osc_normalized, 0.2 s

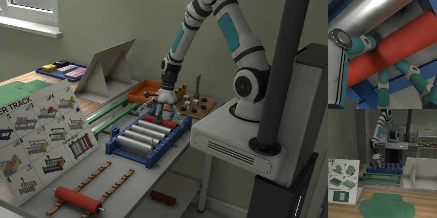R 489 -102 52, -3 22 -97, 18 -96 -22, 40, tips 0 -28 146, 112 -36 129, 14 24 146, -14 24 146, -111 -36 129. Base. Camera -289 1046 756, 51 -75 -42, -81 -58 7

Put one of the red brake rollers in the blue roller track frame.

[0.000, 0.000, 0.114, 0.000, 0.000, 0.000, 0.44, 0.000, -0.008, 0.002, 0.000, 0.000, 0.000, 0.003, 0.007, 0.002, -0.004, 0.007, 0.002, 0.000, 0.000, 0.000, 0.000, 0.000, 0.000]
